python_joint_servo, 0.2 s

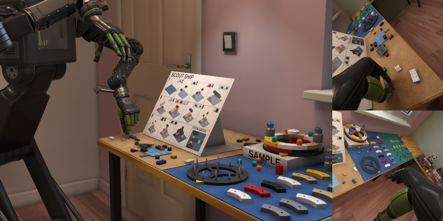R joints 75 43 -57 117 -125 99 -120, 492 -164 347, 0 0 -100, 100 0 0, 96, tips 15 -12 123, 21 106 124, 4 106 125, -13 107 122, -28 104 102. L joints 40 64 -94 127 3 -46 67, 309 180 32, 0 0 -100, -87 48 0, 3, tips 15 -34 124, 16 -59 125, 7 -44 64, -10 -42 56, -21 -41 52. Torso joints 469. Base. Camera 1265 -1253 416, -47 87 -17, 88 47 -1
right.servo_j([1.300, 0.751, -0.993, 2.036, -2.188, 1.723, -2.098])
right.gripper.move(0.096)
right.move_thumb(0.015, -0.012, 0.123)
right.move_index(0.021, 0.106, 0.124)
right.move_middle(0.004, 0.106, 0.125)
right.move_ring(-0.013, 0.107, 0.122)
right.move_little(-0.028, 0.104, 0.102)
left.servo_j([0.695, 1.116, -1.638, 2.218, 0.050, -0.806, 1.161])
left.gripper.move(0.003)
left.move_thumb(0.015, -0.034, 0.124)
left.move_index(0.016, -0.059, 0.125)
left.move_middle(0.007, -0.044, 0.064)
left.move_ring(-0.010, -0.042, 0.056)
left.move_little(-0.021, -0.041, 0.052)
torso.move(0.469)
base.move(0.000, 0.000, 0.000)

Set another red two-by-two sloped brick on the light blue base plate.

left.servo_j([0.827, 1.070, -1.697, 2.158, 0.211, -0.702, 0.962])
left.gripper.move(0.000)
left.move_thumb(0.016, -0.049, 0.120)
left.move_index(0.018, -0.046, 0.121)
left.move_middle(0.007, -0.045, 0.062)
